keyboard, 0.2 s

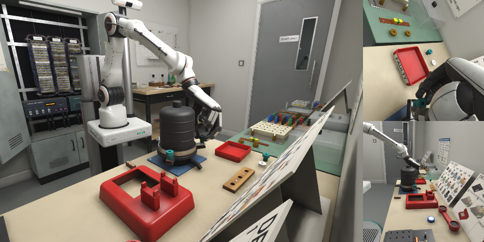R 83 269 703, -17 96 -20, 97 13 -22, 17, tips 24 49 177, 34 89 178, 8 85 177, -14 60 80, -31 59 73. Base. Camera 361, 0 29 96, 100 -1 0

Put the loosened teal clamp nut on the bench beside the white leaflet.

> r6 x15 thumb -1 7 -3 index 0 -3 -1 middle 0 -3 -1 ring -1 1 -1
